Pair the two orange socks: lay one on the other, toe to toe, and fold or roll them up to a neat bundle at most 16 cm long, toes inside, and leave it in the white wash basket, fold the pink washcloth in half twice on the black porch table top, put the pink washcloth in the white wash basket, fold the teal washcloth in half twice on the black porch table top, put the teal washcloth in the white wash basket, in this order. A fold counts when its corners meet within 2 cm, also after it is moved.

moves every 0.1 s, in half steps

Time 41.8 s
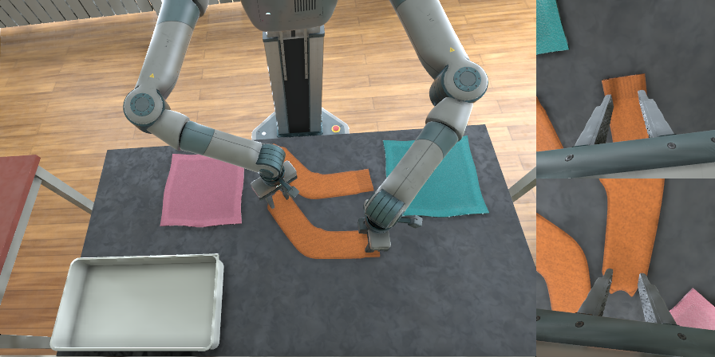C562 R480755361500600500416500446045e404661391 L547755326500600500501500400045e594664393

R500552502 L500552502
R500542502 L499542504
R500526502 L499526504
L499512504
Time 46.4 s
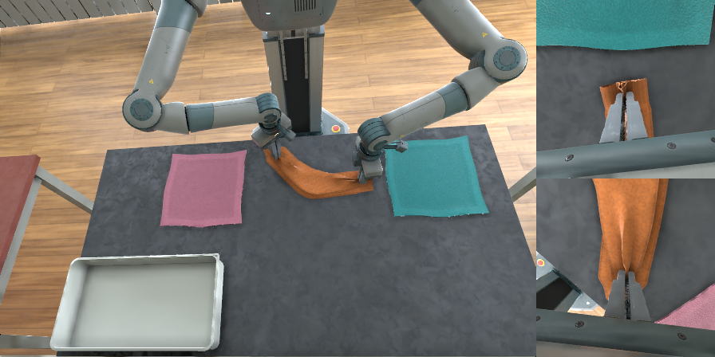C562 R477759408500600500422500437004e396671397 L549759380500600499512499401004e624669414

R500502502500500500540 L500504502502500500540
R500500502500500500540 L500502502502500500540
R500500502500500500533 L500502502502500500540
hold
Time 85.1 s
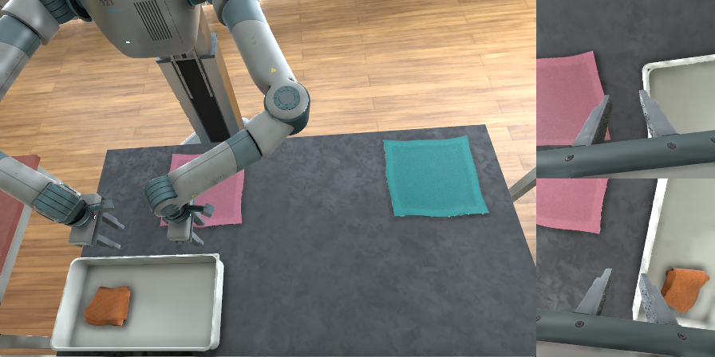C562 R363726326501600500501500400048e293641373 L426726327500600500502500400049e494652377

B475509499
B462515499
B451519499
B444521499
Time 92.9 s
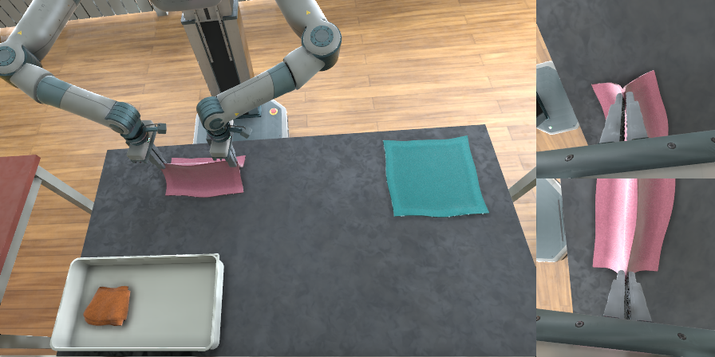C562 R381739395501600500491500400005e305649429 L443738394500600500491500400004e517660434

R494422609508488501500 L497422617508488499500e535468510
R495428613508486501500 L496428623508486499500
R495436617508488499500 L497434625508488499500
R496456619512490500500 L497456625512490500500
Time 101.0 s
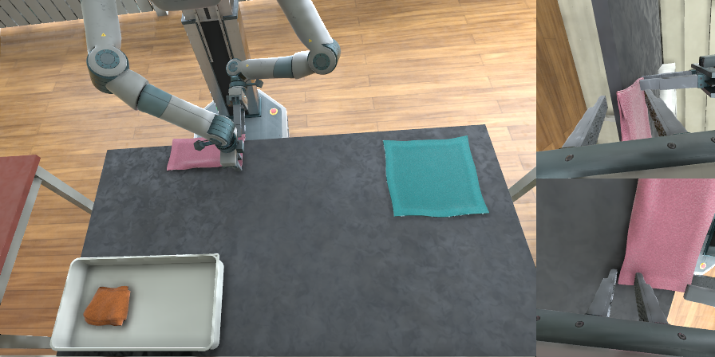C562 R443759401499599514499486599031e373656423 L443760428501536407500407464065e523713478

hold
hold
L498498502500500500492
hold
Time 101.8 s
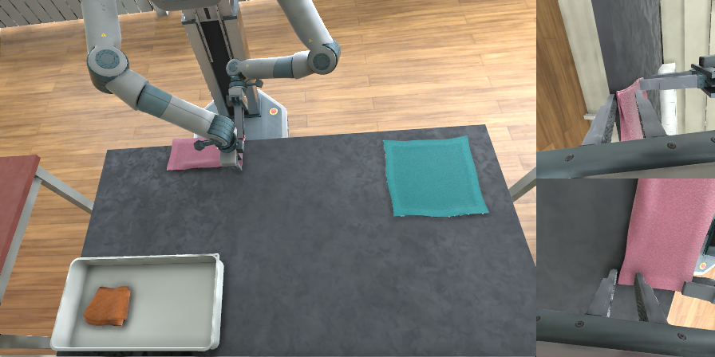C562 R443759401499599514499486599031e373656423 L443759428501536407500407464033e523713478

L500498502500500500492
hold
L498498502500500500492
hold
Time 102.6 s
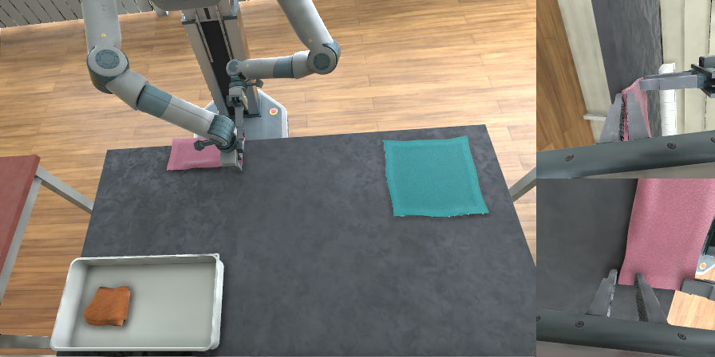C562 R443759401499599514499486599031e373656423 L443759428501536407500407464007e523713478

hold
hold
L499500504500500500497
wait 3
R498504502498500498492 L498494502
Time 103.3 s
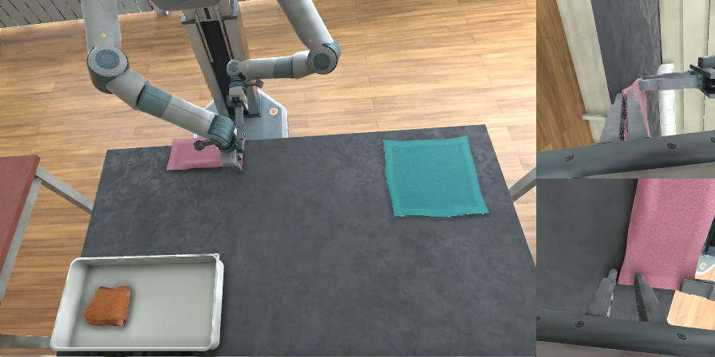C562 R443759401499599514499486599028e373656423 L443759428501535406501406465006e523713478

L498486500
R498502500498500500492 L499482496
L499484494
R498504502500500500492 L499488492
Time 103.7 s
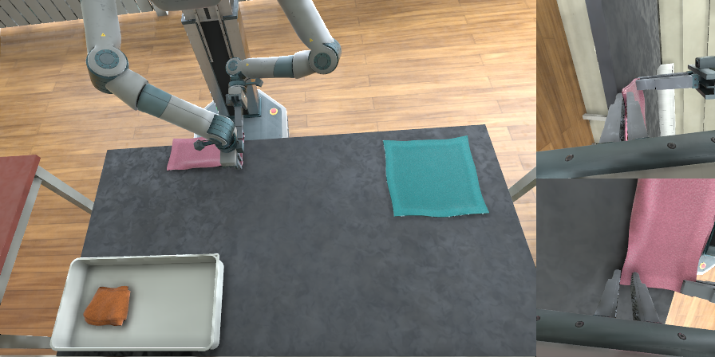C562 R443759401500599514499486599013e373656422 L443757427501536407500407464005e523712478

R498502502 L499490494
R498500502498500500495 L499492496
R498500502498500500500
R498500500498500500497
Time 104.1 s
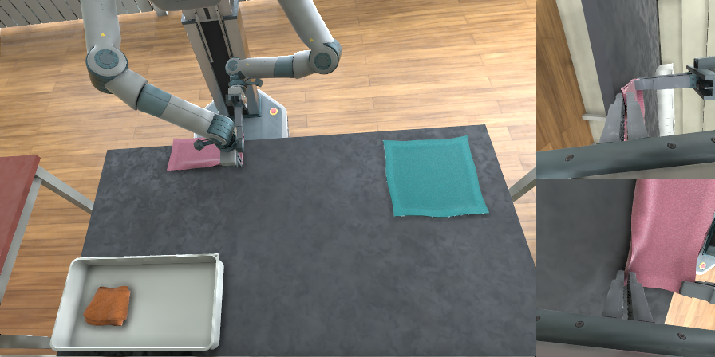C562 R443759402500599514499486599005e372656422 L443756426501536407500407464005e524711477

hold
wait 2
R498500502500500500497
R494496501502492498500 L494494501501502492500e494496485
R488488502507478495500 L488488502501508480500e488494476
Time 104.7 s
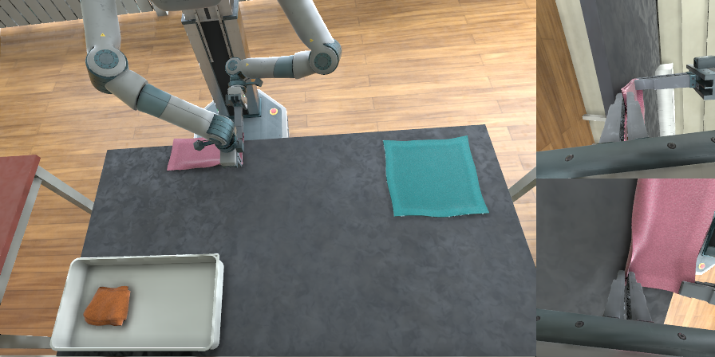C562 R443759402500599514497486599005e372656422 L443756426501536407499407464005e524711477

R481482503509464493500 L482480501501512470500e481492468
R477476504513456492500 L479478503500514462500e480496474
R475472506513454492500 L477474504499516459500e482502489
R475470506514454490500 L475472504501516460500e484510501
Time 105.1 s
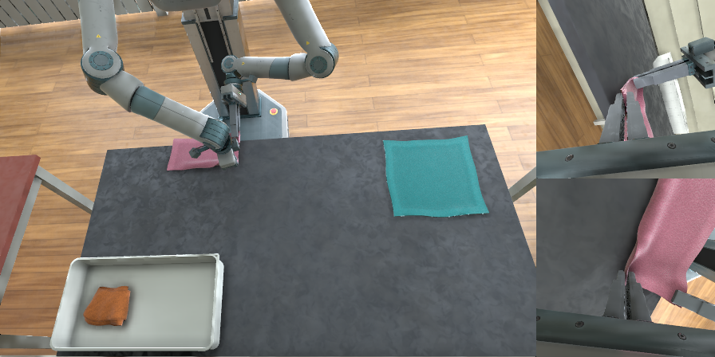C562 R440755402500598522473479594005e370655422 L440752426501536407476410464005e520711472

R475468506514454488500 L475470504501516460500e487514508
R473466506514454488500 L473468504501516460500e484516510
R469464503514454486500 L471466505499516459500e480516509
R467462503514454486500 L469466505501516460500e478518509
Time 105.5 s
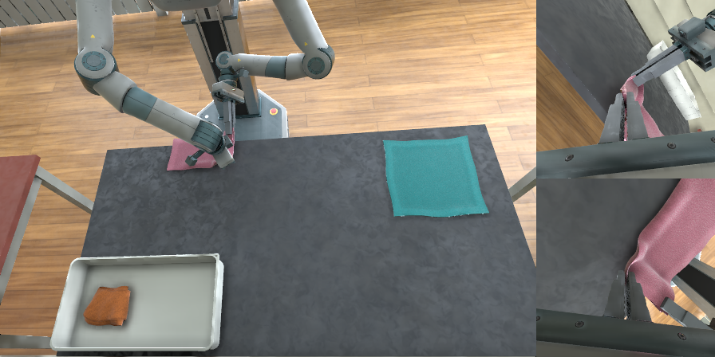C562 R435750403500595530448475582005e366655421 L436747426501536407453418467005e518713474

R467460505515454484500 L467464505501516460500e476518508
R465460504513456484500 L465462504501516460500e475518506
R463458504513456484500 L464460506501516460500e471518505
R463456502513456484500 L463460506501516460500e469520505
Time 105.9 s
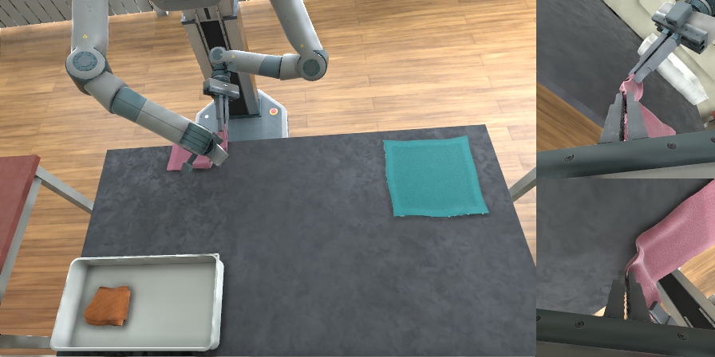C562 R430744404500593538427474564005e361653420 L431741426502537407433431472005e513716475

R461454502513456482500 L463458506501516460500e465520504
R461452502513456480500 L461456506501518460500e463520504
R459454501513456480500 L461458506501516460500e459520503
R457456501513458480500 L458460507501516460500e457522505
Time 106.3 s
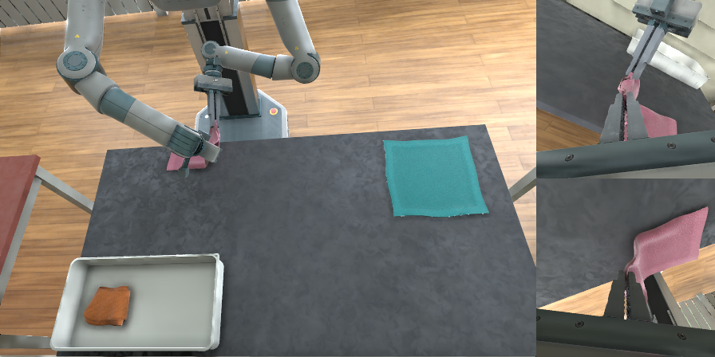C562 R425737404500590544413478544004e357652420 L425735426501537407418447478005e507720476

R457462501513458480500 L458466507501516460500e454522507
R457470501514458478500 L458474507501516460500e456522509
R457480501514458476500 L459484505501516460500e457522513
R457488501514460476500 L459494505501516460500e459522515
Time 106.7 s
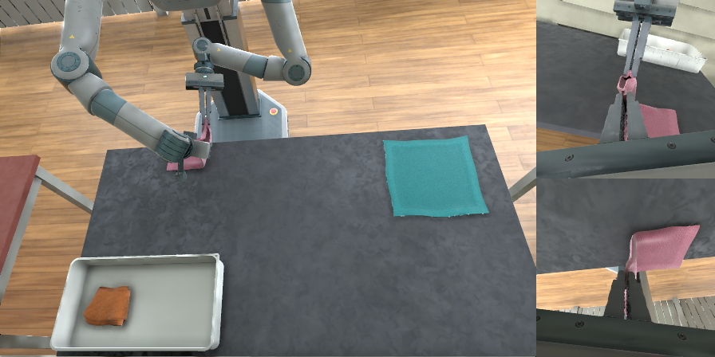C562 R417732404500585553402489517004e353652419 L418731426502536407406470486005e499724477

R455496501512460476500 L457500505501518460500e459522517
R455500501508460475500 L456504507501518458500e460520520
R455506501505460472500 L456510507501518458500e460520522
R455510501501460472500 L456514507501516458500e460520524
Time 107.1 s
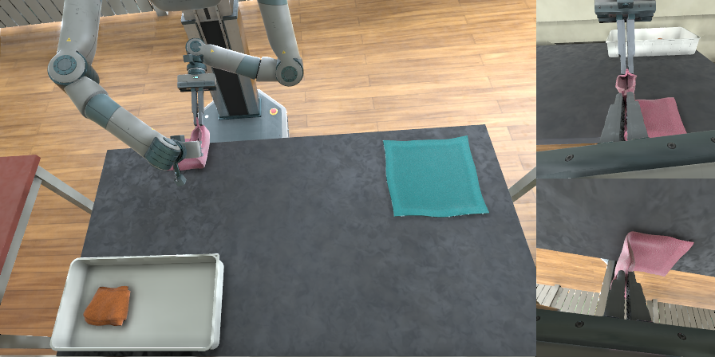C562 R410733404500582557400503495004e349654420 L411731427501536407400493496005e492727481

R455516501499460471500 L456520507501516458500e461520526
R455520501498458473500 L456524507501516458500e463520528
R458524499498458473500 L457528505501518458500e464518531
R458526499499458471500 L459532505501518458500e466518531
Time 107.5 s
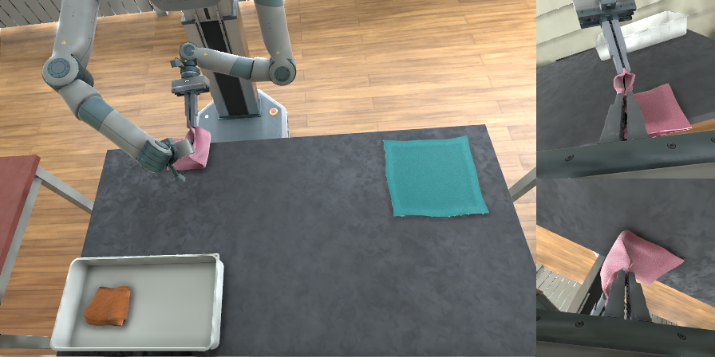C562 R403736404499582557406519472004e343657421 L404735427502536407402517505005e486730485

R460528499499460471500 L459532505501518458500e466516533
R460530499499460471500 L461534506501516458500e468512523
R462530500498460473500 L461532506501516460500e468506507
R464530500498460473500 L463532506501516458500
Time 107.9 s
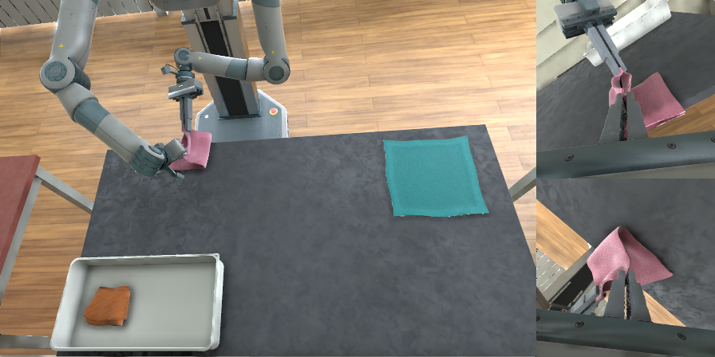C562 R396741404499582557419533451004e338660422 L397741427502536407409540514005e480733489

R464528498499460471500 L465532504503518458500
R466524498501460472500 L467530505503518458500
R466524498501458472500 L469528505503516458500
R467522501500458474500 L469526505501516458500
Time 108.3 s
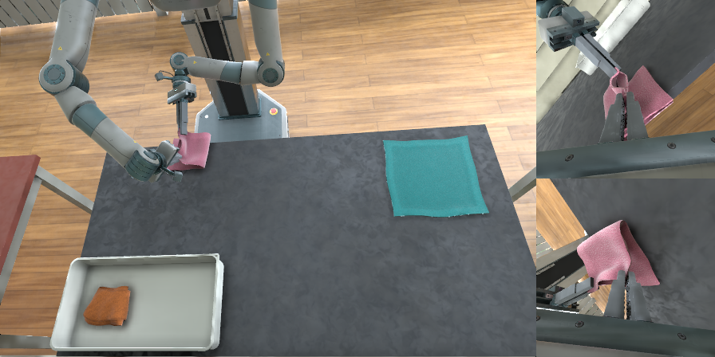C562 R390746404499582557439545435004e335663423 L392746428502536407424561522005e475732486

R470522499498460473500 L471524503501516458500
R472520499499460471500 L473524504501518458500
R474520500499460471500 L473520504501518460500
R476518500501458472500 L477520504501516460500
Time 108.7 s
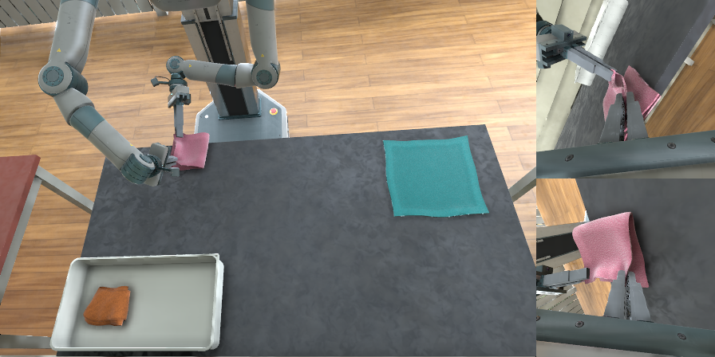C562 R385750403500582557464553423004e332666425 L387750428501536407443577529005e471731483

R478516498501460472500 L477518502503516458500
R480514499501460472500 L479516503501516458500
R484512499500466478500 L484512501502514466500
R490506500498478486500 L491508503502508478500
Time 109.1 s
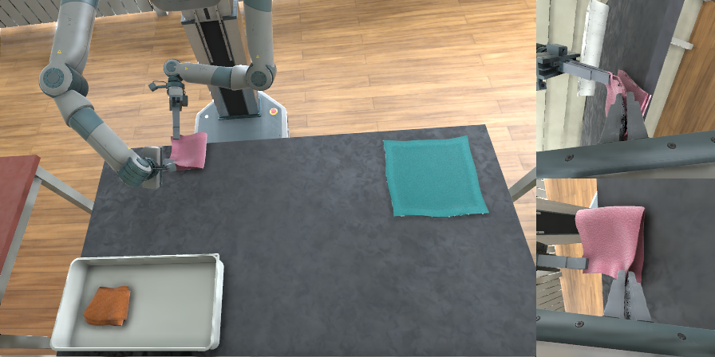C562 R382752403500582557489557419004e331668426 L384753428501536407464587533005e467729480

R496502501
hold
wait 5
L503500505
hold
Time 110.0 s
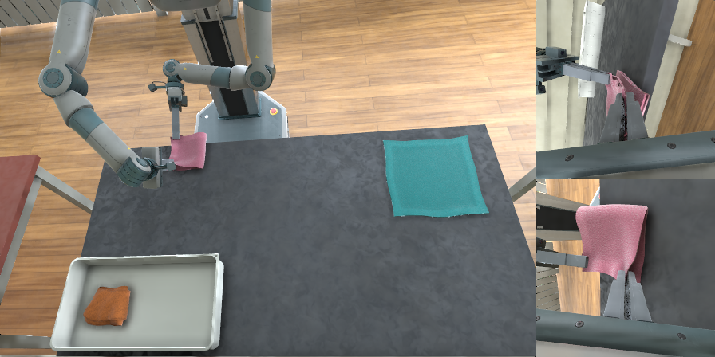C562 R382753403500582557492557418004e330668426 L383753428502537407466588534005e466729479

hold
L502498502
hold
hold
R502498502500500500520 L502498502500502500521
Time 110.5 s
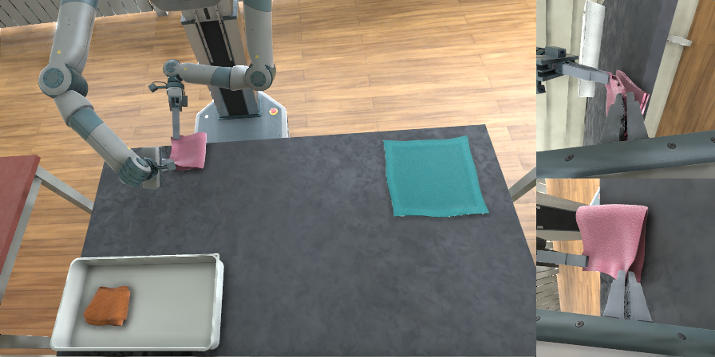C562 R382753403500582557492557418005e330668426 L384754428502537407466588534005e466729479

hold
hold
hold
R499496492 L501498504
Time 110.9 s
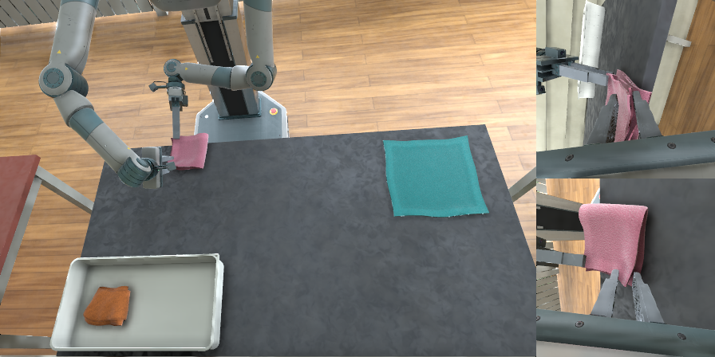C562 R382753403500582557492557418025e330668426 L384754428501537407466588534026e467729479

R500496474 L500496512
R501482458 L501494529
R502460452 L502490549
R495448459492498497500 L509490556500494512500
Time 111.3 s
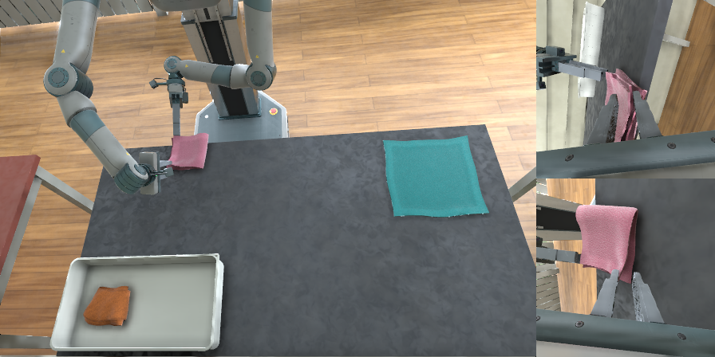C562 R382751397500582557492557418025e335667424 L384753431501537407467588534026e467729481

R482450477479496492500 L516492551503484531500
R468464499466494486500 L526496537504476551500
R459474513459492481500 L533498524506470564500
R456478521455492478500 L536502518506468572500e538524567
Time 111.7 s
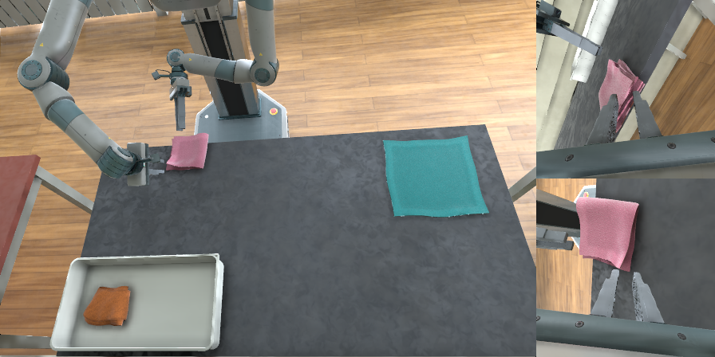C562 R378744394503590544497544410025e320661426 L387752438502539408444576531026e469733488

R458480523453492476500 L538502514506466574500e539526584
R460480524453492476500 L538502512506466574500
R461480526453492476500 L539502511506466574500
R465484529455492476500 L537502510506466574500
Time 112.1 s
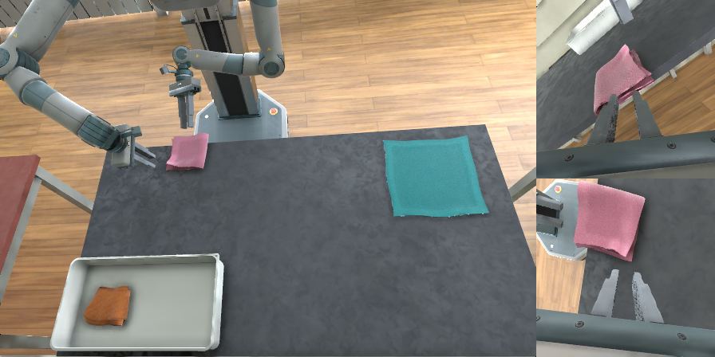C562 R369741398516598515507514401025e295657436 L394753440502545411410539518026e475737501

R468488531455492476500 L537504510506466574500
R473492540455492476500 L535502510506466574500
R477496553453492478500 L533502508506466574500
R483502568453492478500 L531504507506466574500
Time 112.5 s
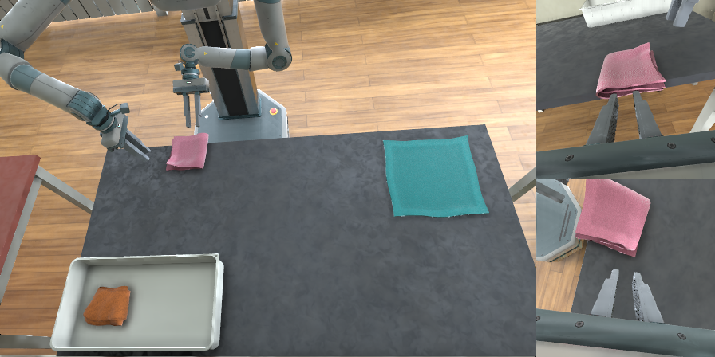C562 R364740405528595490512486402025e276658452 L399754442499549413400497499026e481738511

R491506578453492478500e412518613 L529504507506466574500
R496510583453492476500e422522617 L528504505506466576500
R498512583453492476500 L528504505506466576500
R498512583453492476500 L526506502506466574500
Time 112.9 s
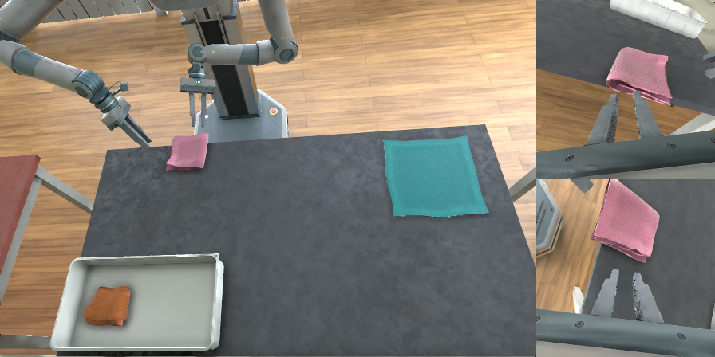C562 R363742416539587469512462408025e262662471 L403754442495550414410461482026e487738520

R500512585453492476500 L524504504506466574500
R504508574459492479500e462540619 L520504503506472564500
R509506556470492485500e479548604 L516502503504480549500
R509504532479494490500e491554588 L512500502503486533500
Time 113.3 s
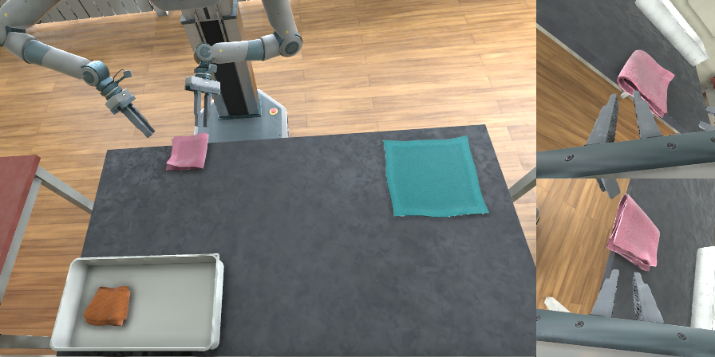C562 R364744430552571452510439421025e255668491 L406755443490551414437430466026e491738528

R509506520485496493500e502562584 L510500500502490523500
R508508515487498494500e506566584 L508500501501490518500
R505508517487498494500e510564587 L506500501501492518500
R505508517487500494500e514562585 L506500503501492518500
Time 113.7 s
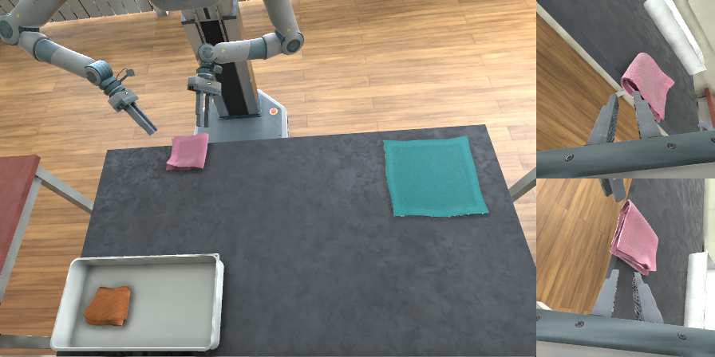C562 R365745432555566448510434426025e256679505 L407756442489550414446425463026e492737531

R505508519487500496500e516556584 L508500501501492518500
R513512518485498493500e527566594 L510502502502488525500e508496512
R521518520481498491500e541580608 L510502502503486531500
R527524521476496488500e554586616 L510502502504482537500
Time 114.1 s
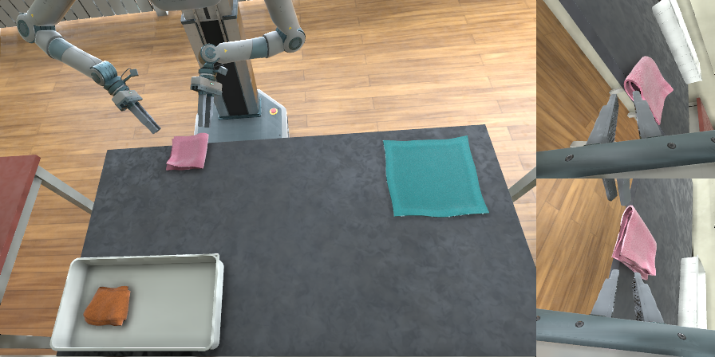C562 R367748435559558443507427432025e260689520 L409756442487550414462418458026e494737533

R531530523472498487500e562584618 L512502502505480543500
R542538529466496486500e575582620 L512502502505476554500
R548542530462496484500e580576607 L514504502505474558500
R537532524472496487500e561552575 L510504502503480545500
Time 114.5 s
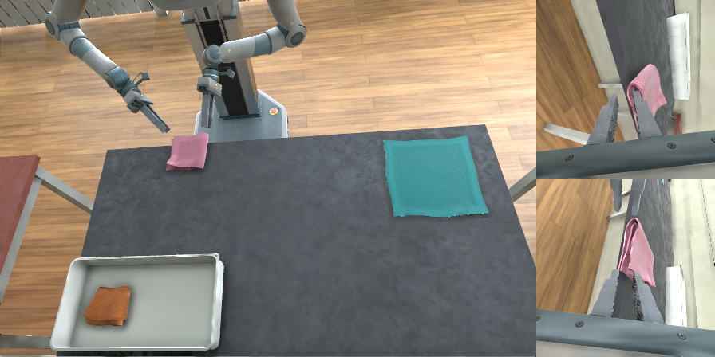C562 R374754439564541435502415448025e271703539 L410757443484548414493412452026e495736539

Re532526538
R507504505494500497500
hold
hold
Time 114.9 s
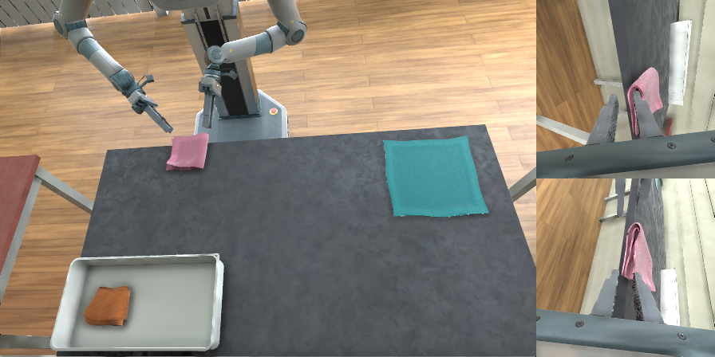C562 R375756440566537434500413451025e275706544 L411757442483547413501412452026e496736542

hold
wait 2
R504496501
hold
hold
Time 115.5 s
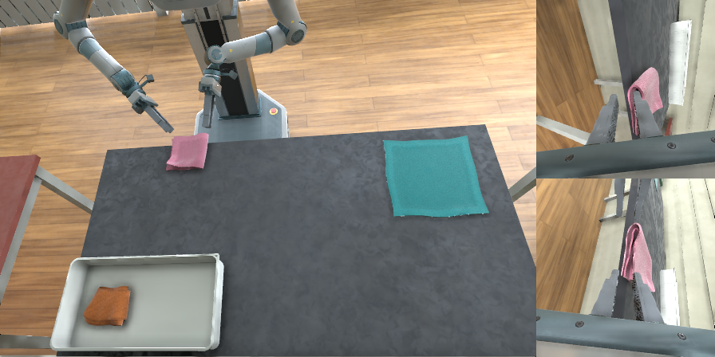C562 R375755440565537434500413451025e275706544 L411757443483547413500412452026e496736542

hold
R502498500500500502540 L502498502500500500540
R502498500500500502540 L502498502500500500540
R502498500500500500540 L502498502500500500531
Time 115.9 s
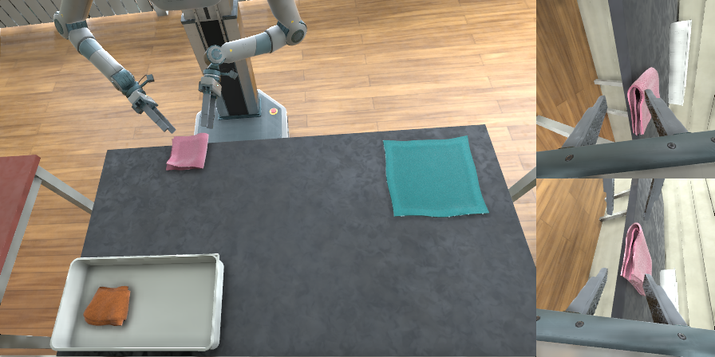C562 R375755440565537434501413452065e275707544 L411757443483547413500412452066e495736542

R502498502500500500511
R502500502
R509502495 L501500494
R519506483 L499500482
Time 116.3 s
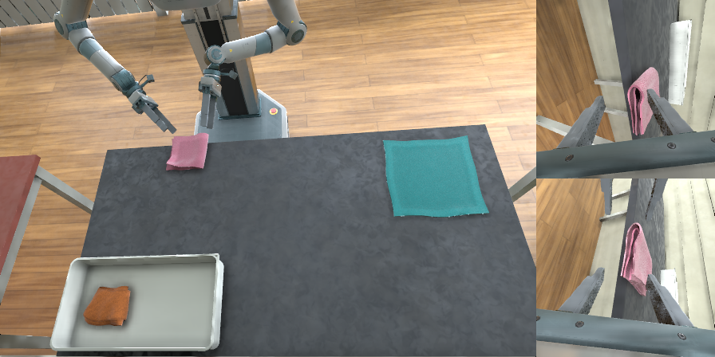C562 R375755440565537434501413451074e276707544 L411757443483547414500412452074e495736542

R529510472 L497502469
R534510467e536538480 L494502463
R536508465e541540483 L493502458
R538506468e545542485 L491502456
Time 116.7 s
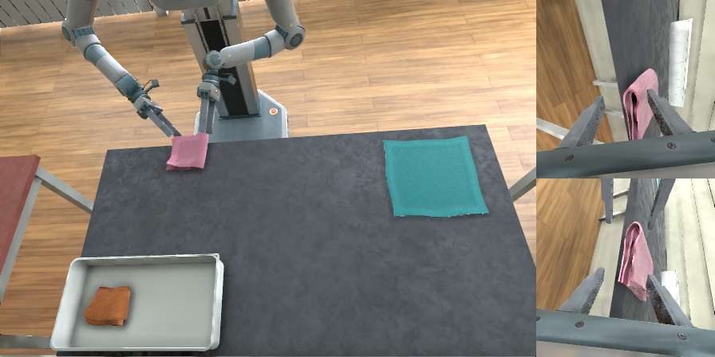C562 R381757434565537434500413452074e281712540 L409758436484547414500412452074e494737537

R538502468e545540483 L491502454
R538504468e547540484 L492502452
R529502472e540532488 L496502463
R519500485 L498500477
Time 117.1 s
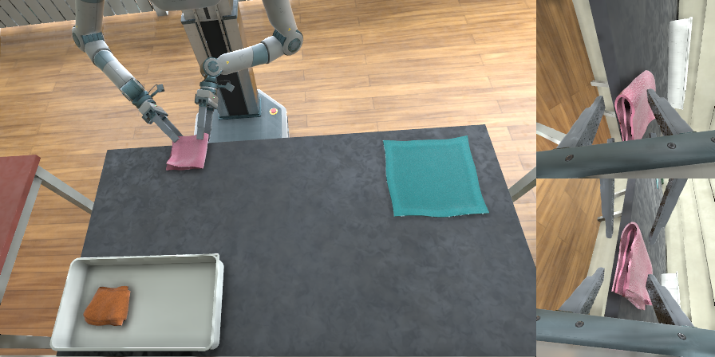C562 R386758429565537434501413451074e288719538 L408758429484547413500412452074e491738530

hold
hold
hold
hold
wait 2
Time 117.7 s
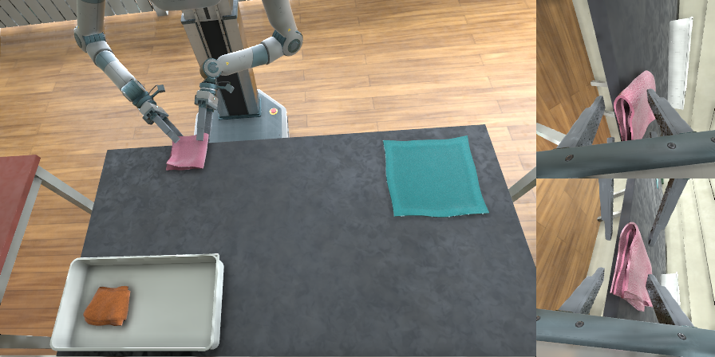C562 R387758428565537434501413451074e290720538 L408758428483547414500412452074e491738529

hold
R500500500
hold
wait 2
R502498502500500500492 L502498502500500500492
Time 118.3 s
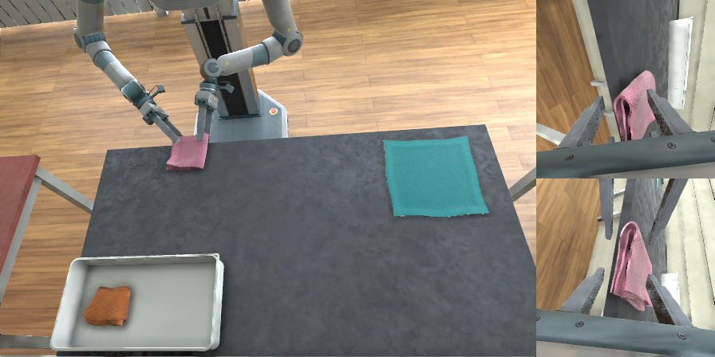C562 R387758428565537434501413451074e290720537 L408758428483547414500412452074e491738530

hold
R502498502500500500492
L502498502500500500492
R500498502500500500492
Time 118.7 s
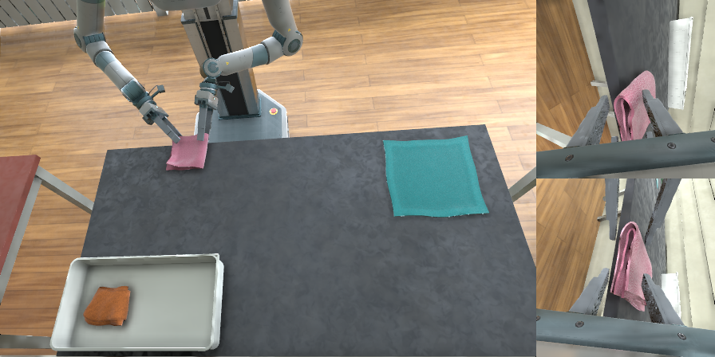C562 R387758428565537434500413451057e290720537 L408758428483547414500412452058e491738530

L502498500500500500492
R500498502500500500492
L502498500500500500492
R502498502500500500492
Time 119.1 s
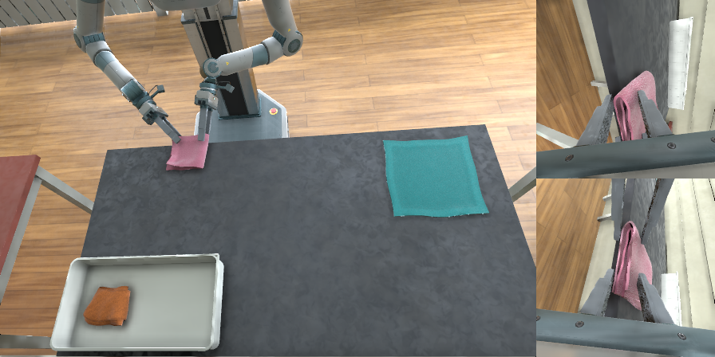C562 R387758428565537434500413451041e289720537 L408758428484548414500412452042e491738529

L502498502500500502492
R502498502498500500492
L500498502500500500492
R502500502500500500492
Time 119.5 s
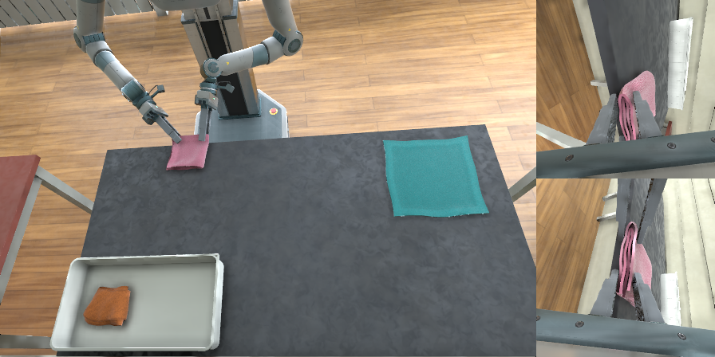C562 R387758428565537434500412452026e289720537 L408758428483547414501412452027e491738530

L500498502500500500492
R502500500500500502492
L502500502500500500492
R502500502500500502494
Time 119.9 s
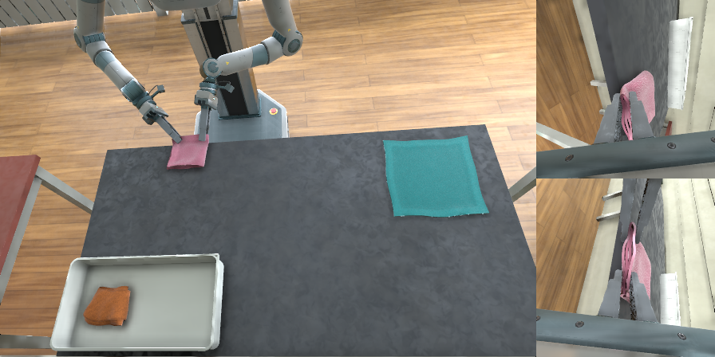C562 R387758428565536434500412452014e290720537 L408758428483547414501412452014e491738529

L502500502500500500494
R502502502502500500500
hold
R502502502502500500495
L502502502500500500495
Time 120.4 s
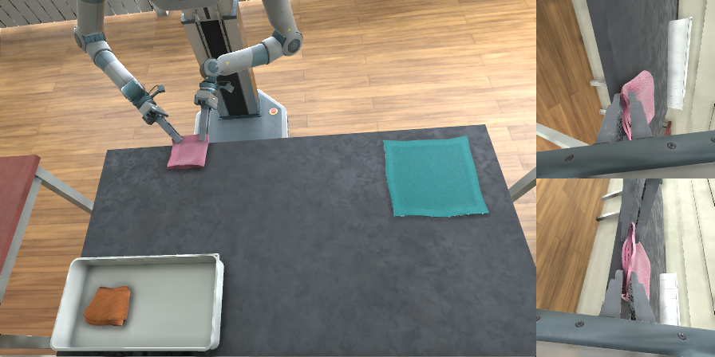C562 R387758428565536434500412452011e290720537 L408758428483547413501412452012e491738530

hold
hold
R500496502 L502494500
R500460490506502503500e519512507 L504460490506500499500
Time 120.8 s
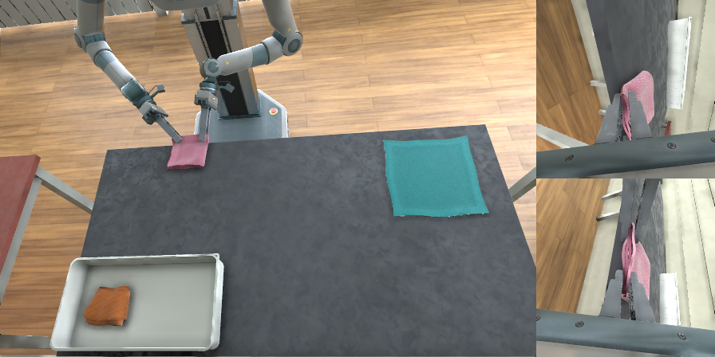C562 R387757428565537434500412452011e290720537 L408758428483547413501412452011e491738530

R498420473509506506500 L506418477511498498500
R498388451513508508500 L507388457515496496500
R497380435515512509500 L508380440517494497500
R497384420517512509500 L507386424517494495500
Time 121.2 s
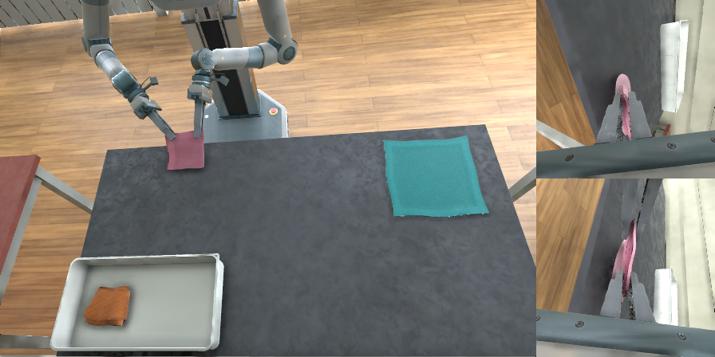C562 R387741420561544434501417445011e295724534 L408741420485554417500416445011e485738519

R496390412517514509500 L506392416517494495500
R497394406516512511500 L505396410517494495500
R500398405516512511500 L506396406517492495500
R500400401516512511500 L506398402517492495500
